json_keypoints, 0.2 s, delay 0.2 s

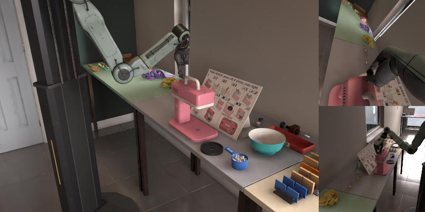R 334 445 1105, 4 4 -100, -42 91 2, 9, tips 20 36 148, 21 76 150, 8 54 76, -13 52 67. Base. Camera 1038 -950 1549, -48 79 -39, 86 51 -3
{"arm": {"points": [328.9, 440.0, 1224.7, 339.6, 431.3, 1104.6, 327.4, 458.0, 1105.2], "thumb": [19.9, 36.3, 147.9], "index": [20.7, 75.7, 150.0], "middle": [8.4, 53.9, 76.1], "ring": [-13.5, 51.6, 67.4]}, "base": [0.0, 0.0, 0.000]}

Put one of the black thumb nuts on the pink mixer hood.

{"arm": {"points": [340.9, 424.8, 1219.6, 348.1, 417.8, 1099.6, 337.6, 434.8, 1099.6], "thumb": [20.6, 44.2, 146.1], "index": [21.9, 66.5, 147.6], "middle": [8.3, 53.1, 76.7], "ring": [-13.4, 50.8, 67.9]}}
